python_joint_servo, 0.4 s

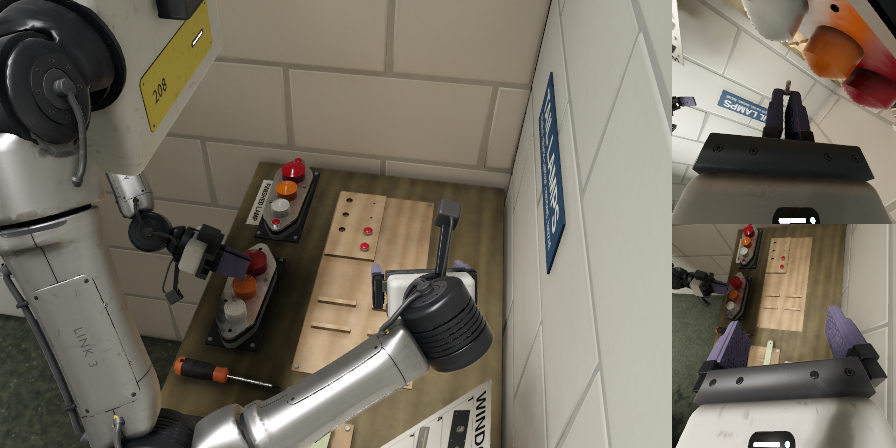R joints 20 30 -27 110 -91 86 -61, 407 -102 379, -21 80 -56, 97 25 -1, 94. L joints -48 8 -33 89 -130 -45 -27, 78 99 112, 93 1 -36, -15 92 -37, 7. Torso joints 691. Camera 423 -656 1010, -15 70 -70, 98 20 -1
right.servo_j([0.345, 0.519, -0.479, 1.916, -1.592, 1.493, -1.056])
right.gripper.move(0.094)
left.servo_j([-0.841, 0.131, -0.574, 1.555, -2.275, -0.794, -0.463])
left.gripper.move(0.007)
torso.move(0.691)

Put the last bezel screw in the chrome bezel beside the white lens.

right.servo_j([0.344, 0.518, -0.480, 1.914, -1.594, 1.492, -1.059])
left.servo_j([-0.825, 0.112, -0.634, 1.424, -2.424, -1.003, -0.632])
left.gripper.move(0.000)
torso.move(0.692)
